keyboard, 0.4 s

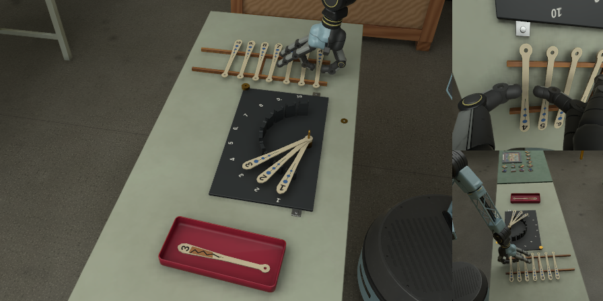R 268 990 1342, -14 99 3, -96 -14 23, 19, tips 0 -22 158, 30 124 157, 0 20 160, -30 125 157. Camera 1008, -2 71 70, 100 4 0

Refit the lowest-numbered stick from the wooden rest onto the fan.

> d1 f8 s1 q2 x14 thumb 0 4 0 middle 0 -7 0
